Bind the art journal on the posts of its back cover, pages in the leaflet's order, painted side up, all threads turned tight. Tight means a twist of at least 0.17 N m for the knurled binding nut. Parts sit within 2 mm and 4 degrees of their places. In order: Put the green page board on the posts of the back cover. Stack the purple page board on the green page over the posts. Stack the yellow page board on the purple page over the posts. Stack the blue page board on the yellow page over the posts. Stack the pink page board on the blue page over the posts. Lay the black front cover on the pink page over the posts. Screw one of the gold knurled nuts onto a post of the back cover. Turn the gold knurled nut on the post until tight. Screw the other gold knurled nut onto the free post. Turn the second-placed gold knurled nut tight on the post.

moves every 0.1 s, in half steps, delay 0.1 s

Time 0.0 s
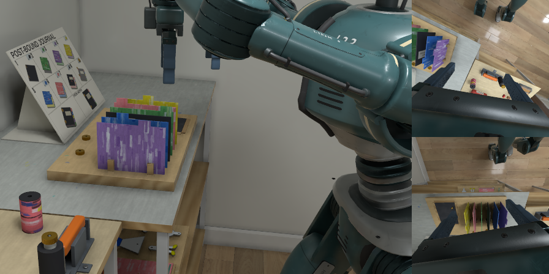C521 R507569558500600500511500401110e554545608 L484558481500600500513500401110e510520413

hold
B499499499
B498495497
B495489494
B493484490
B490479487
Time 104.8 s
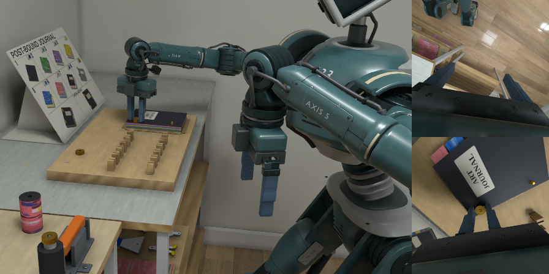C521 R453629607499600500592501460029e522585636 L527595431500600500519500402110e581563386

hold
R500498500
R500488500
R500476500500496500500
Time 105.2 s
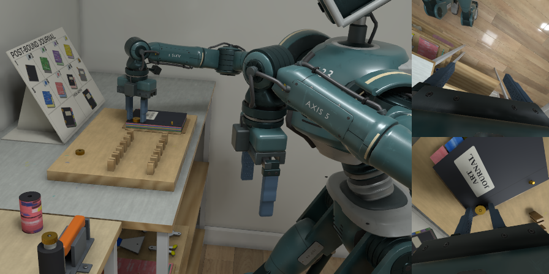C521 R453628607499600501591501460036e522585636 L527595431500600500519500402110e581563386

R498464496500478500500
R493456488500452500500
R486466475500424500500
R479480461502404500500
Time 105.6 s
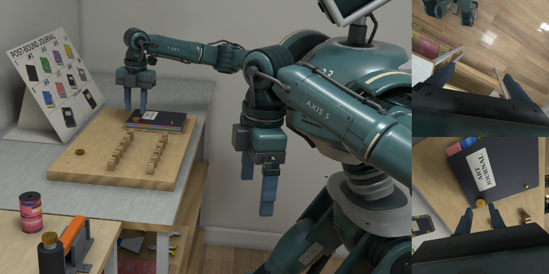C521 R452621606499600500598501482036e521584635 L527595431500600500519500402110e581563386

R475494456502396500500
R472500452502392500503
R472504452500394500500
R472502452500394500500
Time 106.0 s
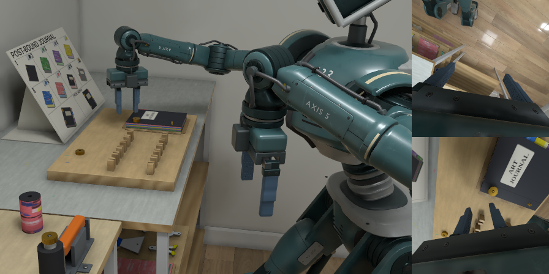C521 R446619595500600501579500561039e512583627 L527595431500600500519500402110e581563386

R472502452500392500500
R472502452500392500500
R472504452500394502500
R474504454500394502503
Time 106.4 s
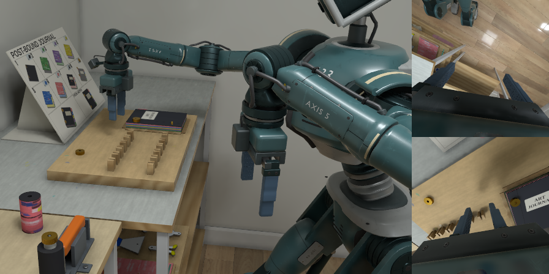C521 R440620585500600500514500599039e506582619 L527595431500600500519500402110e581563386

R474502452500392500500
R472502452500392500500
R472502452500394502500
R472504452500392502500
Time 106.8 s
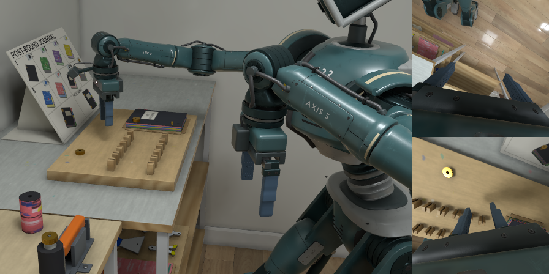C521 R435621575500600500441500581042e500580610 L527595431500600500519500402110e581563386

R472502452500392500500
R472502452502394500503
R474502452500394502500
R474504452500392502500
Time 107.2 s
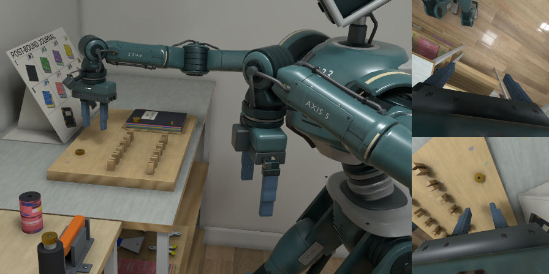C521 R429621566500600501404499526045e496578602 L527595431500600500519500402110e581563386

R474506454500392500500
R475508458500392500500
R479516465500392500500
R486524475500392502500
